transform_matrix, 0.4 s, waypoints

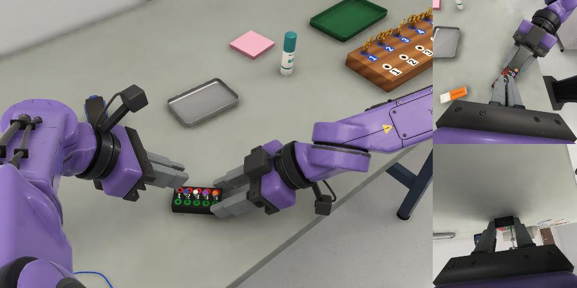R 582 -9 23, 46 62 -64, -80 60 0, 39. L 617 52 86, -10 -70 -71, -99 15 0, 8. Camera 258 190 574, 58 -34 -74, -53 -85 -2
right matrix: -0.381 -0.802 0.460 0.582 -0.512 0.597 0.618 -0.009 -0.770 0.000 -0.638 0.023; gripper: 0.039
left matrix: -0.104 -0.989 -0.105 0.617 -0.701 0.147 -0.698 0.052 0.706 0.001 -0.708 0.086; gripper: 0.008

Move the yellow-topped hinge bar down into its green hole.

right matrix: -0.381 -0.802 0.460 0.582 -0.513 0.598 0.616 -0.009 -0.769 -0.001 -0.639 0.023; gripper: 0.029
left matrix: -0.103 -0.989 -0.107 0.615 -0.701 0.149 -0.697 0.053 0.706 0.003 -0.709 0.082; gripper: 0.005
